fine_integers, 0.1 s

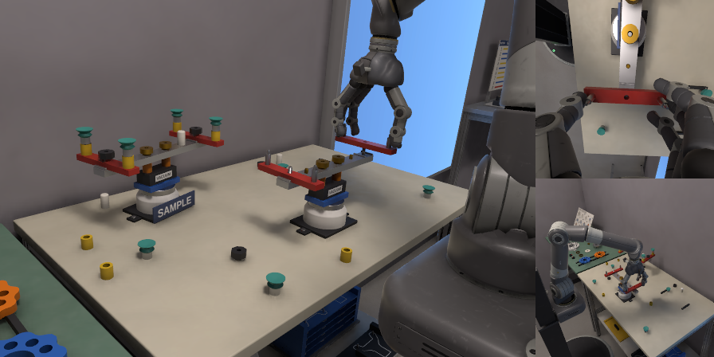R 447 -243 193, -1 9 -100, 100 1 0, 126, tips 0 -72 176, 30 53 179, 0 77 177, -30 51 178. Base. Camera -74 634 428, 64 -68 -34, -71 -70 6
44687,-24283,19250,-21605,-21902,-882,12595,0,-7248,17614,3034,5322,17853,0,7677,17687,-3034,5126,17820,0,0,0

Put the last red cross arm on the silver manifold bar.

44743,-24209,18731,-21610,-21921,-891,11095,0,-6274,17736,3034,5362,17854,0,6102,17889,-3034,5165,17822,12,-2,0
